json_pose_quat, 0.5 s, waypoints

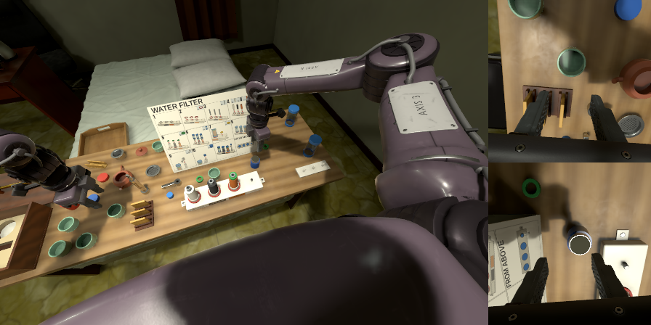R 538 -213 919, 0 0 -100, -100 -8 0, 50. L 476 383 932, 0 0 -100, 100 0 0, 47. Base. Camera 123 -20 1481, 51 -17 -84, -31 -95 0
{"right": {"position": [0.538, -0.213, 0.919], "rotation": [0.001, 0.736, -0.677, 0.001], "gripper": 0.050}, "left": {"position": [0.476, 0.383, 0.932], "rotation": [0.000, 0.707, 0.708, -0.001], "gripper": 0.047}, "base": [0.000, 0.000, 0.000]}

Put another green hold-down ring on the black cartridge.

{"right": {"position": [0.605, -0.298, 0.890], "rotation": [0.000, 0.751, -0.660, 0.002]}, "left": {"position": [0.476, 0.382, 0.931], "rotation": [0.000, 0.706, 0.708, 0.000]}}
